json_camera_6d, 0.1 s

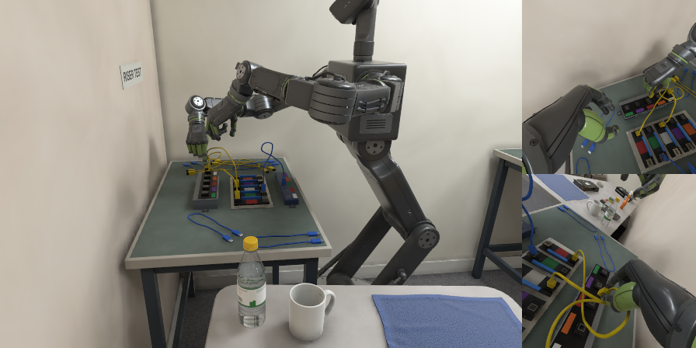R -210 -50 1318, 10 94 31, 9 30 -95, 1, tips 15 36 125, 16 58 126, 7 45 63, -10 42 56, -22 42 51. L -114 -126 1099, 9 69 72, 98 -19 6, 28, tips 14 -25 125, 24 -68 126, 7 -68 125, -10 -40 66, -21 -39 60. Base. Camera 553, -1 -94 -35
{"right": {"position": [-0.210, -0.050, 1.318], "rotation": [0.991, -0.125, 0.055, 0.091, 0.303, -0.949], "gripper": 0.001, "thumb": [0.015, 0.036, 0.125], "index": [0.016, 0.058, 0.126], "middle": [0.007, 0.045, 0.063], "ring": [-0.010, 0.042, 0.056], "little": [-0.022, 0.042, 0.051]}, "left": {"position": [-0.114, -0.126, 1.099], "rotation": [-0.178, -0.700, 0.692, 0.980, -0.192, 0.057], "gripper": 0.028, "thumb": [0.014, -0.025, 0.125], "index": [0.024, -0.068, 0.126], "middle": [0.007, -0.068, 0.125], "ring": [-0.010, -0.040, 0.066], "little": [-0.021, -0.039, 0.060]}, "base": [0.000, 0.000, 0.000]}

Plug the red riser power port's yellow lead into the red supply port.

{"right": {"position": [-0.213, -0.034, 1.328], "rotation": [0.992, -0.117, 0.045, 0.083, 0.338, -0.937], "gripper": 0.000, "thumb": [0.016, 0.048, 0.121], "index": [0.018, 0.044, 0.121], "middle": [0.007, 0.045, 0.062], "ring": [-0.010, 0.042, 0.057], "little": [-0.022, 0.042, 0.051]}, "left": {"position": [-0.114, -0.126, 1.099], "rotation": [-0.178, -0.700, 0.692, 0.980, -0.192, 0.057], "gripper": 0.029, "thumb": [0.015, -0.024, 0.125], "index": [0.024, -0.068, 0.126], "middle": [0.007, -0.068, 0.125], "ring": [-0.010, -0.040, 0.066], "little": [-0.022, -0.039, 0.059]}, "base": [0.000, 0.000, 0.000]}
